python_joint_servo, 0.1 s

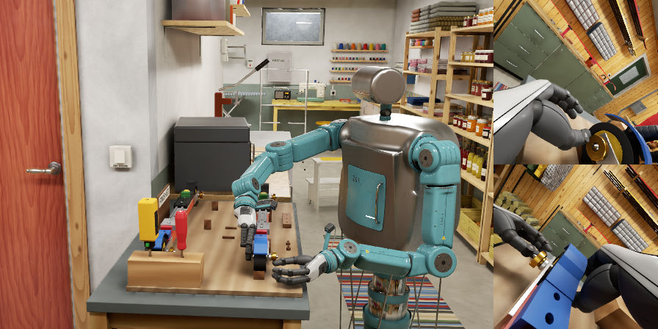R joints 87 -4 -93 41 114 -27 -34, 637 138 951, 16 30 -94, 45 82 34, 7, tips 16 32 124, 16 62 125, 7 45 62. L joints 8 12 -15 105 -44 -31 152, 586 215 933, 88 -48 0, -47 -87 17, 30, tips 16 -27 124, 24 -72 125, 7 -73 125. Torso joints 303. Base. Camera 1229 1351 1495, -42 -88 -21, -90 43 1
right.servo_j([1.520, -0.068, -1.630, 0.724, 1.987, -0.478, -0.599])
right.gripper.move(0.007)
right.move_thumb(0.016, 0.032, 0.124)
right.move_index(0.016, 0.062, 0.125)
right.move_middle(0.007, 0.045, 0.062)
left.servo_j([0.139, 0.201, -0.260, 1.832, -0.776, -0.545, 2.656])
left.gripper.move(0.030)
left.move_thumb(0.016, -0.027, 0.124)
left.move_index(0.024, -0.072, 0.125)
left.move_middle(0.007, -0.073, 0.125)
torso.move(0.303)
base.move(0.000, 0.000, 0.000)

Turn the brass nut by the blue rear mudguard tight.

right.servo_j([1.522, -0.066, -1.636, 0.734, 1.984, -0.474, -0.587])
right.gripper.move(0.000)
right.move_thumb(0.019, 0.051, 0.117)
right.move_index(0.019, 0.043, 0.118)
left.servo_j([0.141, 0.203, -0.264, 1.839, -0.767, -0.554, 2.650])
left.gripper.move(0.035)
left.move_thumb(0.020, -0.022, 0.124)
left.move_index(0.024, -0.071, 0.125)
